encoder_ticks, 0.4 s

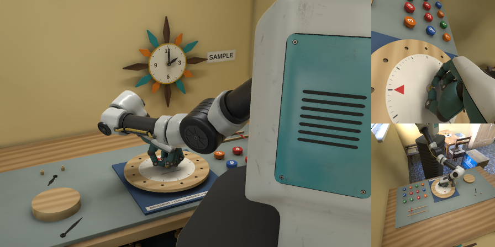R joints 40 18 43 -7 -116 144, 419 -471 42, -1 0 -100, -95 -32 1, 1, tips 17 34 106, 19 57 108, 6 45 63, -10 43 57, -21 42 51. Torso joints 451. Base. Camera -18 464 590, 35 -86 -37, -93 -37 0
2504,2257,2537,1965,729,3685,1,17,34,106,19,57,108,6,45,63,-10,43,57,-21,42,51,451,0,0,2048

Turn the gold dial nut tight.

2377,2243,2735,1853,784,3410,6,18,30,106,18,61,108,6,45,63,-10,43,58,-21,42,52,451,0,0,2048
